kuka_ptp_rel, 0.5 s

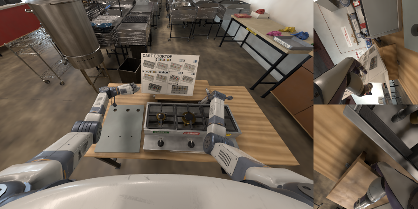R joints 32 6 20 59 7 -57 157, 723 -401 878, 96 -3 -29, -29 0 -96, 96, tips 15 -12 123, 20 104 125, 4 106 126, -12 107 122, -28 104 102. L joints 43 13 -6 37 101 -72 -165, 730 160 966, 82 -48 -32, 41 88 -25, 18, tips 15 -24 124, 15 -70 125, 7 -43 74, -10 -40 66, -22 -39 60. Torso joints 820. Base. Head 0 52. Camera 125 1 1524, 62 0 -79, 0 -100 0

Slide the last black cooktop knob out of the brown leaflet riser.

R: PTP_REL {A1 1.34, A2 0.21, A3 -0.41, A4 -0.47, A5 -2.03, A6 -4.32, A7 1.67}
R: SET_index({index_x 0.7, index_y 1.1, index_z -0.1})
L: PTP_REL {A1 0.03, A2 -0.02, A3 -0.01, A4 -0.05, A5 -0.01, A6 0.02, A7 -0.02}
L: GRIP(18.0)
